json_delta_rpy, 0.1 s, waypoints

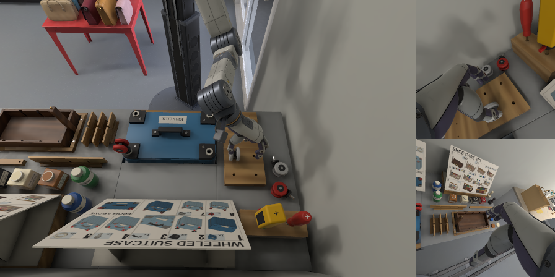R 446 68 466, 0 0 -100, 100 0 0, 96, tips 15 -12 123, 21 106 124, 4 106 125, -13 107 122, -28 104 102. L 322 678 128, 15 9 -98, 56 -83 1, 67, tips 15 -5 124, 24 -87 126, 6 -88 126, -10 -40 66, -21 -40 59. Base. Camera 618 762 723, -38 -30 -87, -63 78 1

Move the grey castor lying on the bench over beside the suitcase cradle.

{"right": {"position": {"x": 0.0, "y": 0.0, "z": 0.4}}, "left": {"position": {"x": -30.0, "y": 52.9, "z": -10.0}, "rotation": {"roll": 1.6, "pitch": -1.3, "yaw": 13.7}, "thumb": {"thumb_x": 0.2, "thumb_y": 0.2, "thumb_z": -0.1}, "index": {"index_x": 0.0, "index_y": -0.2, "index_z": 0.0}, "middle": {"middle_x": 0.0, "middle_y": -0.2, "middle_z": 0.0}, "ring": {"ring_x": 0.0, "ring_y": -0.1, "ring_z": -0.3}, "little": {"little_x": -0.1, "little_y": 0.0, "little_z": -0.6}}, "base": {"forward": 0.3, "left": -0.2, "turn_left": 0.0}}
